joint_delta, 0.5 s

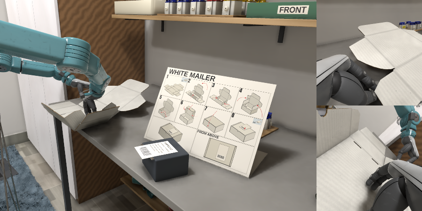R joints 80 19 -109 68 118 -34 -60, 507 -31 817, 5 0 -100, 5 100 1, 61, tips 15 9 124, 21 84 125, 5 84 125. L joints 46 31 -47 55 101 -38 -20, 595 185 823, -6 -62 -79, -97 22 -10, 0, tips 14 -41 124, 22 -51 125, 4 -49 125. Torso joints 335. Base. Camera 27 -1091 1269, 60 73 -33, 77 -63 2

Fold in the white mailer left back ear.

R486496504485502501483485t498506500i500502500m500500500 L531561427654462449579501t502484493i498512494m501504496 B500500500
